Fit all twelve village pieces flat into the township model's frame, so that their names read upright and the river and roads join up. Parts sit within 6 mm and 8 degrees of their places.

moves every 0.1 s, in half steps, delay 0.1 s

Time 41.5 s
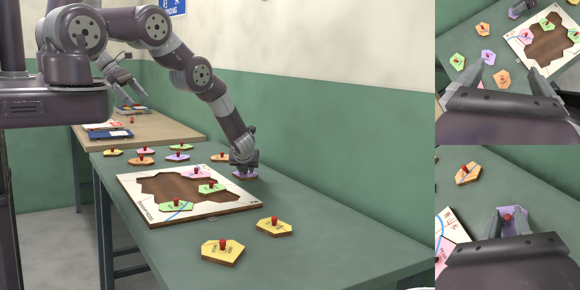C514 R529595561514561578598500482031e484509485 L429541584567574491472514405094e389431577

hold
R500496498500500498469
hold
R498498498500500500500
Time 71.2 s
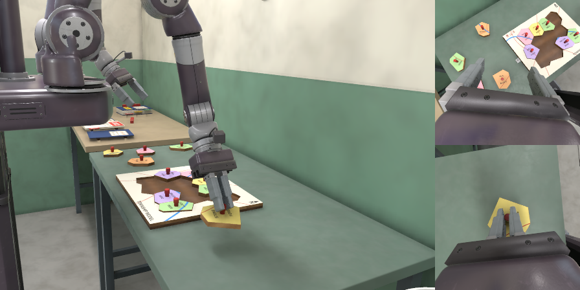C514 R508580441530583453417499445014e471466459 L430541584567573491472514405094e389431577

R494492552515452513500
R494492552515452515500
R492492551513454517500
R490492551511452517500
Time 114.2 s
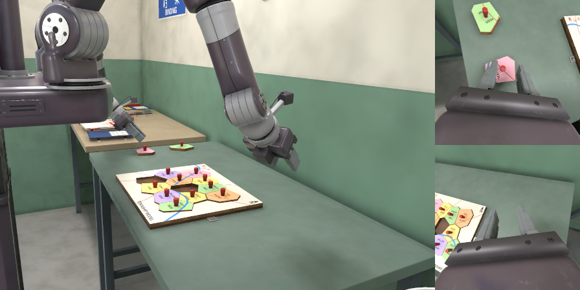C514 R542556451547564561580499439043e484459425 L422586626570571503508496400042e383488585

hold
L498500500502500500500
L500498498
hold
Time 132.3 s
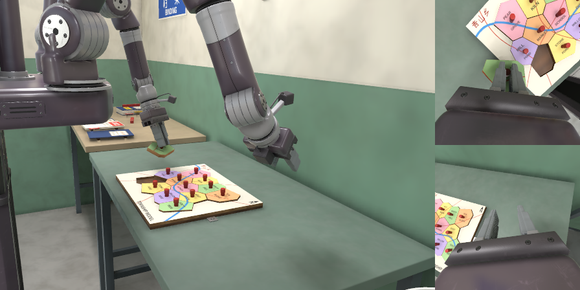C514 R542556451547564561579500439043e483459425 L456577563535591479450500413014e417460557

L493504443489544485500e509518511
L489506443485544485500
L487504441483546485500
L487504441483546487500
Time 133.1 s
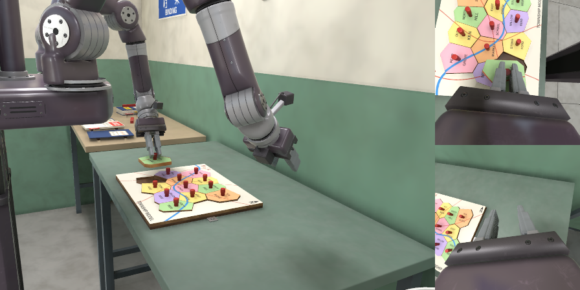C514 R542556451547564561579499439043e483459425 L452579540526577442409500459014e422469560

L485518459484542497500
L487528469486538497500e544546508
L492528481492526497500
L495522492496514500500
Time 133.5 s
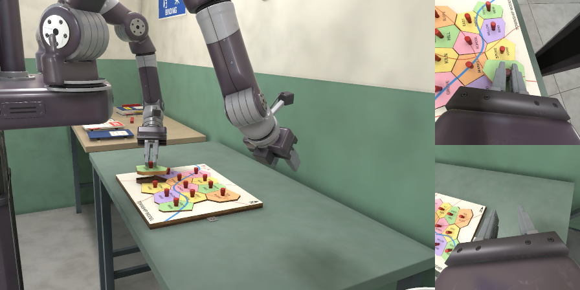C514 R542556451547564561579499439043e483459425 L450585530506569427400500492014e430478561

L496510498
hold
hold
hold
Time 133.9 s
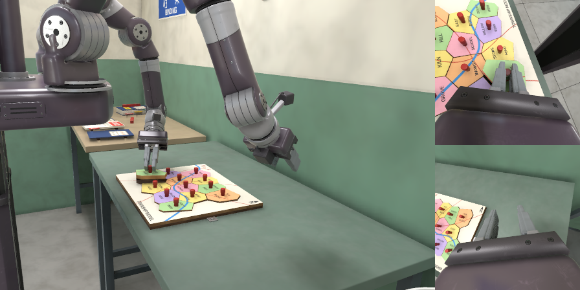C514 R542556451547564561579499439043e483459425 L449587530503568427400499496014e432482561

hold
hold
L498500502
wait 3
L500506506504502498500
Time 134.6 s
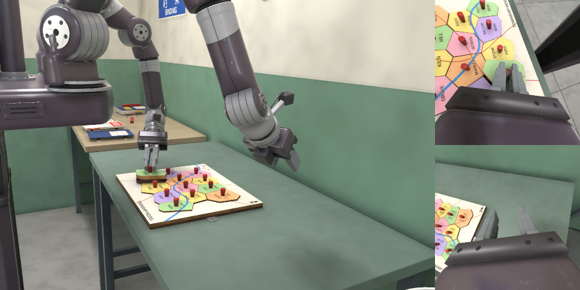C514 R542556451547564561579500439043e483459425 L449587530503568427400499495014e432482561

L499512508506502497500
L498514506
L498512504
L498510502
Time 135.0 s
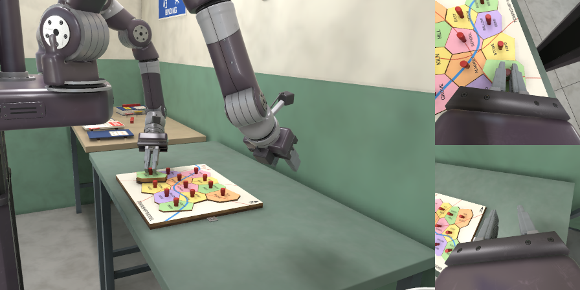C514 R542556451547564561579500439043e483459425 L449590531503570429400501496014e432483561

L498510500
L498514500
L498516500
hold
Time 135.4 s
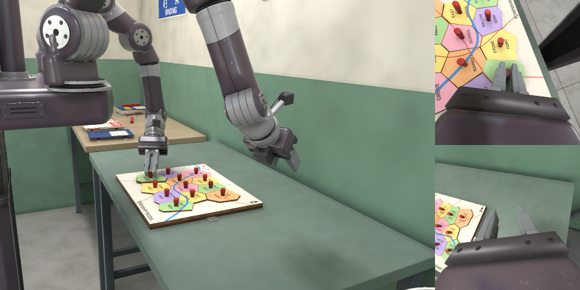C514 R542556451547564561579500439043e483459425 L449593531503570428400501496014e433486561

hold
hold
L498500500500500500529
hold
hold
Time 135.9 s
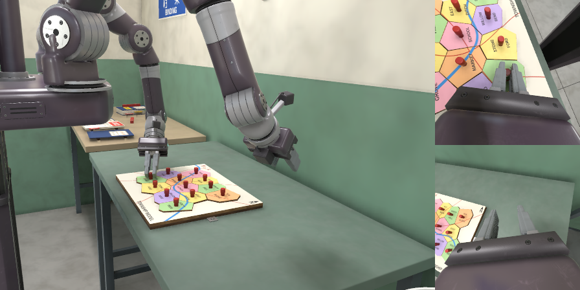C514 R542556451547564561579500439043e483459425 L449593531503570429400501496014e433487562

hold
L498490500
L498476500
L494456500
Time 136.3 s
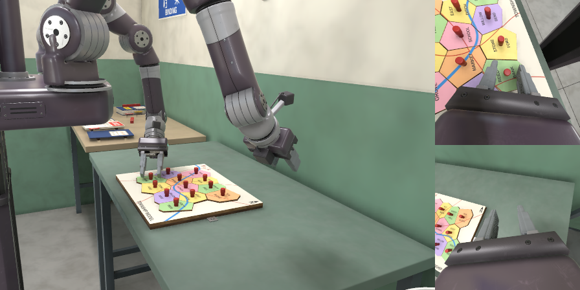C514 R542556451547564561579500439043e483459425 L449593531503570429400501496043e433486562

L486436499
L470426496500500500540
L452428492498500500540
L441432489498500500531
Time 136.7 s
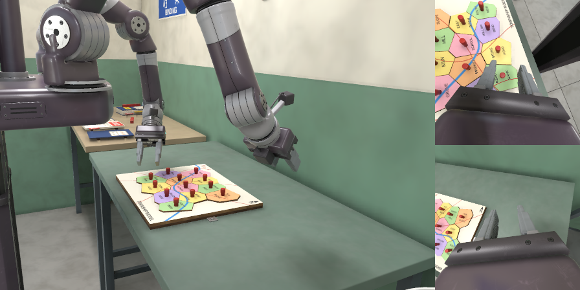C514 R542556451547564561580500439043e483459425 L448583531504570429400501496047e430474560

L437436489
L447448490
L460466493
L478480496
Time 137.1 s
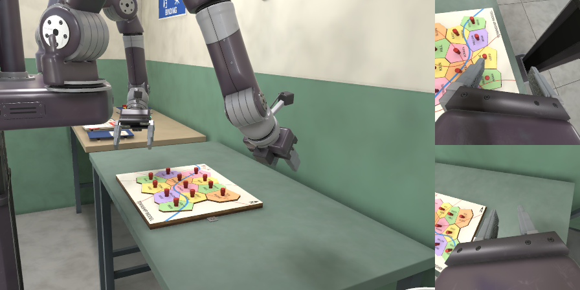C514 R542556451547564561580500439043e483459425 L436569529505570429400502495094e421461559

Re498500500 L490492499e509490513
hold
hold
hold
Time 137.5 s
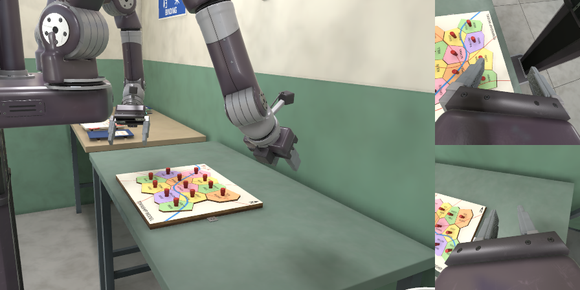C514 R542556451547564561579499439043e483459425 L432566528504570429400501496094e421458561

hold
hold
L498498500
hold
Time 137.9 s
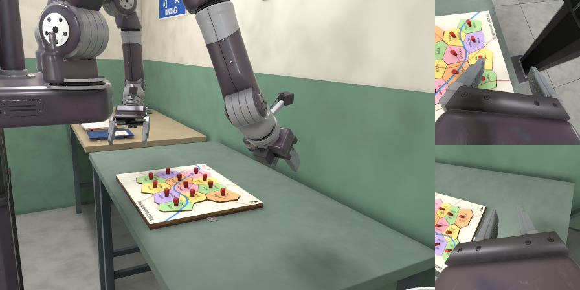C514 R542556451547564561579500439043e483459425 L432566528504570429400501496094e421458561

hold
hold
hold
hold
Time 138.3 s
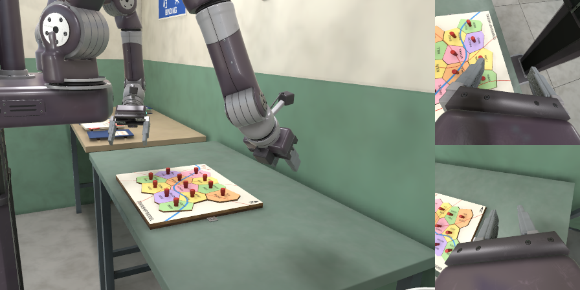C514 R542556451547564561579500439043e483459425 L432566528504570429400501496094e421458561

hold
hold
hold
hold
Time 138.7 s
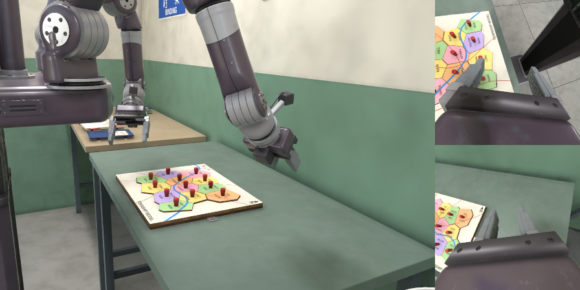C514 R542556451547564561579500439043e483459425 L432566528504570429400501496094e421458561

done
